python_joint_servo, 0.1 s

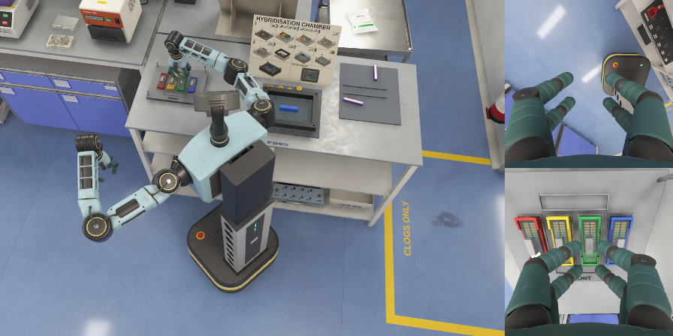R joints 79 22 -65 54 -111 101 -13, 611 -197 87, 0 0 -100, -76 -65 0, 17, tips 19 -16 131, 19 16 131, -19 16 131, -19 -16 131. L joints 118 94 -100 127 -81 105 -56, 339 370 161, 0 0 -100, 0 -100 0, 38, tips 19 27 131, 19 -27 131, -19 -27 131, -19 27 131. Torso joints 662. Base. Camera -620 486 1660, 35 -34 -88, -66 -75 3
right.servo_j([1.382, 0.383, -1.131, 0.944, -1.935, 1.756, -0.222])
right.gripper.move(0.017)
right.move_thumb(0.019, -0.016, 0.131)
right.move_index(0.019, 0.016, 0.131)
right.move_middle(-0.019, 0.016, 0.131)
right.move_ring(-0.019, -0.016, 0.131)
left.servo_j([2.052, 1.646, -1.746, 2.223, -1.411, 1.833, -0.969])
left.gripper.move(0.038)
left.move_thumb(0.019, 0.027, 0.131)
left.move_index(0.019, -0.027, 0.131)
left.move_middle(-0.019, -0.027, 0.131)
left.move_ring(-0.019, 0.027, 0.131)
torso.move(0.662)
base.move(0.000, 0.000, 0.000)

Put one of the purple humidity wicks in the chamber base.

right.gripper.move(0.050)
right.move_thumb(0.019, -0.039, 0.136)
right.move_index(0.019, 0.039, 0.136)
right.move_middle(-0.019, 0.039, 0.136)
right.move_ring(-0.019, -0.039, 0.136)
left.gripper.move(0.037)
left.move_ring(-0.019, 0.028, 0.131)
